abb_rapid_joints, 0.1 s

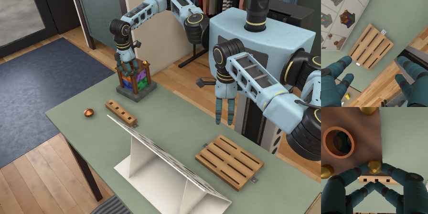R joints 75 118 -78 126 -85 84 95, 279 -477 165, 2 0 -100, -5 100 0, 19, tips 18 -17 131, 19 18 131, -19 6 127, -19 -6 127. L joints 98 29 -75 135 -71 98 -33, 252 51 251, 0 0 -100, -78 -63 0, 79, tips 19 48 131, 19 -48 131, -19 -48 131, -19 48 131. Torso joints 730. Base. Camera 802 453 895, -43 -60 -67, -75 65 -10
T_ROB_R: MoveAbsJ [75.3,118.4,-78.3,126.1,-85.2,83.8,95.1], vmax, fine, tool0;
T_ROB_R: g_MoveTo 18.8;
T_ROB_R: Set_thumb [18.3,-17.1,130.6];
T_ROB_R: Set_index [18.6,17.9,130.7];
T_ROB_R: Set_middle [-18.6,5.9,126.9];
T_ROB_R: Set_ring [-18.6,-5.8,126.6];
T_ROB_L: MoveAbsJ [98.0,29.2,-75.1,135.2,-71.4,98.0,-33.0], vmax, fine, tool0;
T_ROB_L: g_MoveTo 79.4;
T_ROB_L: Set_thumb [19.0,47.8,130.8];
T_ROB_L: Set_index [18.6,-47.9,131.3];
T_ROB_L: Set_middle [-18.6,-48.0,131.1];
T_ROB_L: Set_ring [-18.6,48.0,130.9];
Set_torso [730.1];
Set_base [0.0,0.0,0.0];

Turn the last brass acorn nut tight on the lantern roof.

T_ROB_R: MoveAbsJ [73.9,119.1,-77.4,124.7,-85.2,83.4,133.2], vmax, fine, tool0;
T_ROB_R: g_MoveTo 4.1;
T_ROB_R: Set_thumb [18.5,-3.8,125.8];
T_ROB_R: Set_index [18.6,-1.4,122.7];
T_ROB_R: Set_middle [-18.6,-2.5,122.9];
T_ROB_R: Set_ring [-18.6,2.4,122.6];
T_ROB_L: g_MoveTo 79.7;
T_ROB_L: Set_thumb [18.9,48.0,130.8];
T_ROB_L: Set_index [18.6,-47.6,131.0];
T_ROB_L: Set_middle [-18.6,-48.6,130.9];
T_ROB_L: Set_ring [-18.6,48.6,130.6];
Set_base [-0.1,-0.1,0.0];
